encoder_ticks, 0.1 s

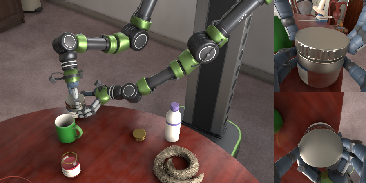R joints 21 22 90 37 -95 119, 597 -356 77, -1 0 -100, -66 -75 1, 70, tips 0 -43 145, 12 45 147, -12 43 147. L joints -47 35 29 118 -31 -29, 592 -354 31, 81 -54 -21, -55 -83 -1, 73, tips 0 45 145, 12 -45 146, -12 -45 146. Torso joints 566. Camera 1340 385 950, -66 -40 -63, -51 86 0
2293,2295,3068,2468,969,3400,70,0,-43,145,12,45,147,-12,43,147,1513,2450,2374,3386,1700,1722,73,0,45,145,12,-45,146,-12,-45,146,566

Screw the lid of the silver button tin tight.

2258,2238,3152,2279,1149,3758,55,0,-15,139,12,19,143,-12,21,143,1502,2450,2370,3449,1723,1676,59,0,9,137,12,-15,141,-12,-16,142,566
